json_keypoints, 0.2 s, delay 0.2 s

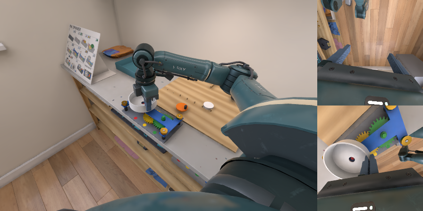R 444 -248 92, 0 0 -100, -98 19 0, 2. L 290 269 150, 0 0 -100, 0 100 0, 110. Base. Head -36 42. Camera 97 -49 455, 60 -44 -67, -59 -81 0
{"right": {"points": [443.6, -247.2, 211.6, 454.4, -249.8, 91.6, 432.6, -245.6, 91.6]}, "left": {"points": [289.5, 268.7, 270.3, 289.5, 333.7, 150.3, 289.5, 203.7, 150.3]}, "base": [0.0, 0.0, 0.000], "head": [-0.629, 0.730]}

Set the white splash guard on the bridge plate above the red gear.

{"right": {"points": [443.8, -246.9, 201.7, 453.7, -249.3, 81.7, 434.0, -245.5, 81.7]}, "left": {"points": [289.5, 268.8, 270.2, 289.5, 333.8, 150.2, 289.5, 203.8, 150.3]}, "base": [0.1, 0.1, 0.000]}
